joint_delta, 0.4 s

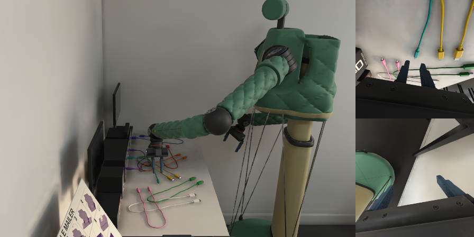R joints -48 9 -12 135 -17 -70 150, 247 -225 -5, 33 -15 -93, 68 -65 34, 110. L joints 57 52 -89 100 56 -94 162, 655 396 61, -14 42 -90, -95 -33 0, 28. Torso joints 871. Base. Camera 414 2043 889, 9 -95 -31, -99 -10 4

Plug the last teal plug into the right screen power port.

R500500500500500499500500 L480486498472484522496500 B500500500
